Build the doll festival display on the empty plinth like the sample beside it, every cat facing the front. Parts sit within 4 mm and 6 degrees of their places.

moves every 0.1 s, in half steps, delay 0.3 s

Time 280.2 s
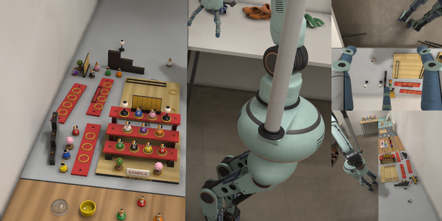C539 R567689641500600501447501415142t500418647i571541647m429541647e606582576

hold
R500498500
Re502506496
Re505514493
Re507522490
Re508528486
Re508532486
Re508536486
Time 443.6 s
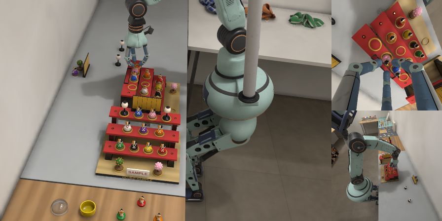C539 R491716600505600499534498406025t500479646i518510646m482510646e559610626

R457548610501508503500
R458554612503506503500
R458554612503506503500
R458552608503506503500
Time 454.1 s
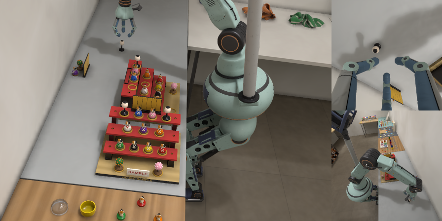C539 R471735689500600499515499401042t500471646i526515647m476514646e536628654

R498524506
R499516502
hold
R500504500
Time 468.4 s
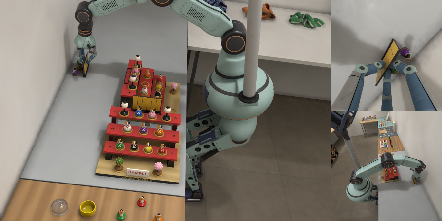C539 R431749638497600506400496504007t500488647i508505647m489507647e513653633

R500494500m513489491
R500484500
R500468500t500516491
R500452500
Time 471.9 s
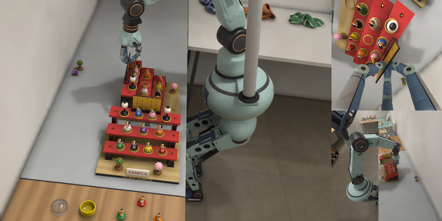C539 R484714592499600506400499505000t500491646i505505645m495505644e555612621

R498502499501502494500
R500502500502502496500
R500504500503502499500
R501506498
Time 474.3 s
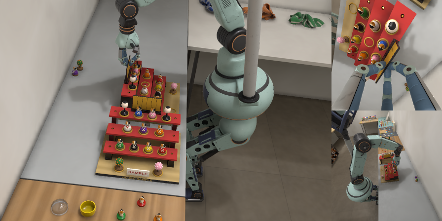C539 R484717593505600503400505507001t500490647i506505645m495505645e551614621

Rt500484499i518509501m482509501
Rt500482500
Rt500488500i512506501m488506502
Rt500495500m494502501
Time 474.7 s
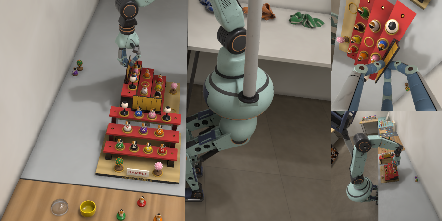C539 R484717593505600503400505507013t500484647i511508645m489508645e551614621

Ri503501500
R500496500
R500488500
R497474501
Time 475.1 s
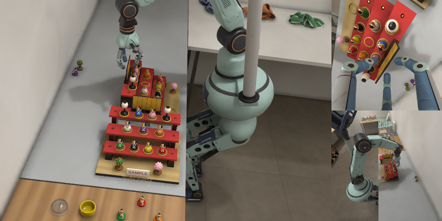C539 R484717593505600503400505507044t500469647i526515647m474515647e551614621

R493454506
R479450517
R452466540499500502500
R425492561500502504500
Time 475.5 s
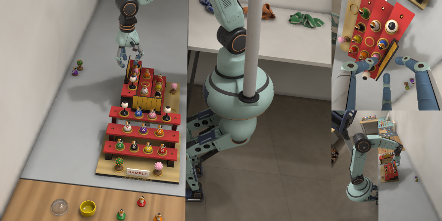C539 R483713593505600503400505507045t500469646i527515647m474515647e553613621

R412520573499502506500
R408542576499502506500
R411552575499502506500
R411560575499502506500
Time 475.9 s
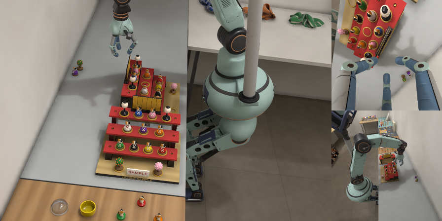C539 R474707601504600502400504508046t500469646i527515647m474515647e549615623

R411562575499502506500
R411562575501504507500
R411562575500504509500
R414560572499502508500
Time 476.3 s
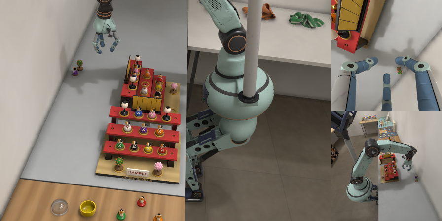C539 R452719619500600501400500510046t500469646i527515647m474515647e531629628

R422556564499502506500
R433552554499502506500
R451552538
R470548524500500504500
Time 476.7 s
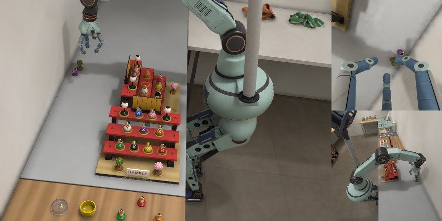C539 R433731635496600501401496512046t500469646i527515647m474515647e517646634

R484538511
R494526504
R497514501
R500508500
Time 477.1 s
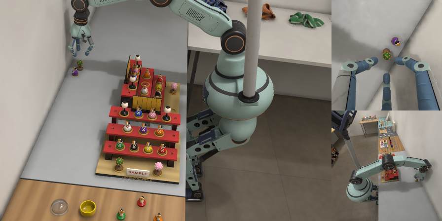C539 R424742643494600500401494512046t500469646i527515647m474515647e512657637

R500504500
hold
hold
R502504496498506499500
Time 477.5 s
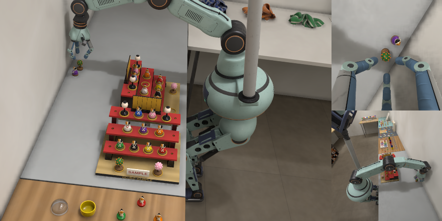C539 R423745643493600501401493512046t500469646i527515647m474515647e511658637

R502510494496512500500
R502524494496512500500
R502534496496510498500
R502534496498506499500
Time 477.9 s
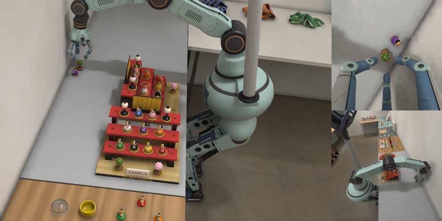C539 R424745643493600500401493515046t500469646i527515647m474515647e511658637

R501526498
R500518500
R500512500
R500506500
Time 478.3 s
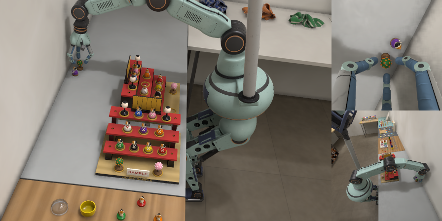C539 R424752642493600498403494522046t500469646i527515647m474515647e510661637

R500502500
hold
hold
Rt500511500i490494500m510494500
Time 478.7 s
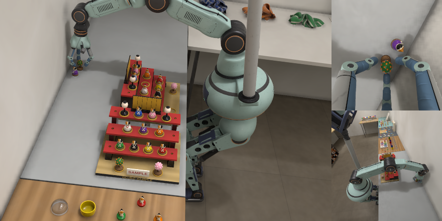C539 R424754642493600498403494521046t500469646i527515647m474515647e510662637

hold
Ri493496500m507496500
Rt500504499i495497498m506497498
Rt500507497i490495495m510494495
Rt500510496i486492493m514492493
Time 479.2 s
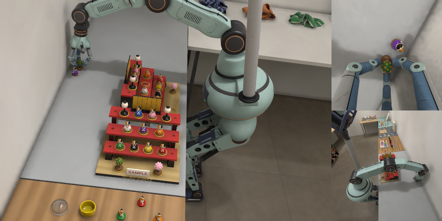C539 R424754642493600498403494521027t500479647i519511647m481511647e510662637

R500494500t500510496
R500484500i488493494m512493494
R503466499
R507448494
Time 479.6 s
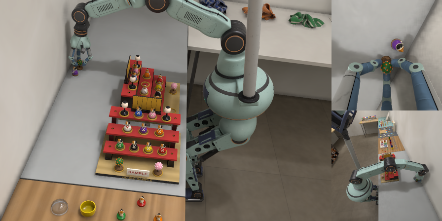C539 R424754642493600498403494521024t500480646i517510646m483510646e510662637

R523436482500498500500
R546430463500496500500
R568428449500496500500
R582426437501494498500
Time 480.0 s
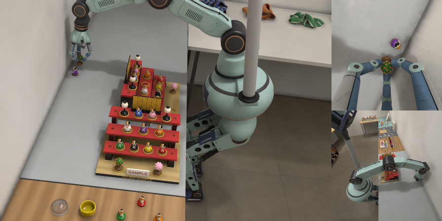C539 R425745641493600498402493521024t500480646i517510646m483510646e511658637

R589426436501494498500
R591428437499494497500
R593428436499494497500
R591428437499494497500
